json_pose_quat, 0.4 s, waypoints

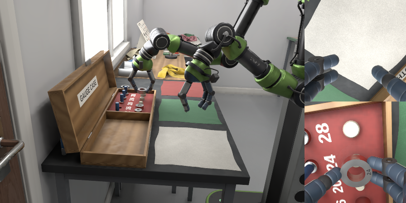R 602 -36 76, 0 0 -100, -100 5 0, 33, tips 0 -26 145, 12 24 147, -12 25 146. L 397 273 132, -1 0 -100, 86 50 0, 44, tips 0 31 146, 12 -30 146, -12 -30 147. Base. Camera 497 1101 464, 5 -93 -36, -100 -6 3
{"right": {"position": [0.602, -0.036, 0.076], "rotation": [0.002, -0.688, 0.726, 0.001], "gripper": 0.033, "thumb": [0.000, -0.026, 0.145], "index": [0.012, 0.024, 0.147], "middle": [-0.012, 0.025, 0.146]}, "left": {"position": [0.397, 0.273, 0.132], "rotation": [0.003, -0.498, -0.867, 0.001], "gripper": 0.044, "thumb": [0.000, 0.031, 0.146], "index": [0.012, -0.030, 0.146], "middle": [-0.012, -0.030, 0.147]}, "base": [0.000, 0.000, 0.000]}

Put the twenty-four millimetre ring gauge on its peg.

{"right": {"position": [0.602, -0.033, 0.060], "rotation": [0.003, -0.688, 0.726, 0.001], "gripper": 0.019, "thumb": [0.000, -0.012, 0.141], "index": [0.012, 0.013, 0.143], "middle": [-0.012, 0.014, 0.143]}, "left": {"middle": [-0.012, -0.030, 0.146]}}
